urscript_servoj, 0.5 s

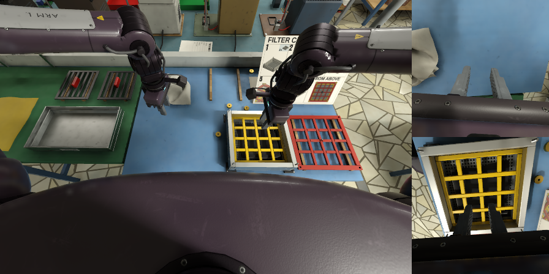R joints 116 50 -124 122 -70 7 68, 404 -210 182, 0 0 -100, 100 0 0, 26. L joints 109 36 -117 106 -71 10 58, 465 159 181, 0 0 -100, -98 18 0, 33. Torso joints 840. Base. Camera 117 1 668, 42 0 -91, 1 -100 0
servoj([2.0325, 0.8685, -2.1717, 2.1223, -1.2133, 0.1238, 1.1831]) # right
rq_move(194) # right
servoj([1.9018, 0.6354, -2.0433, 1.8500, -1.2359, 0.1762, 1.0059]) # left
rq_move(178) # left
set_torso([0.840])
set_base([0.000, 0.000, 0.0000])

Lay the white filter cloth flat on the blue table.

servoj([2.0332, 0.8740, -2.1739, 2.1223, -1.2129, 0.1231, 1.1777]) # right
servoj([1.9014, 0.6303, -2.0419, 1.8489, -1.2371, 0.1767, 1.0096]) # left
set_base([0.000, 0.099, 0.0015])
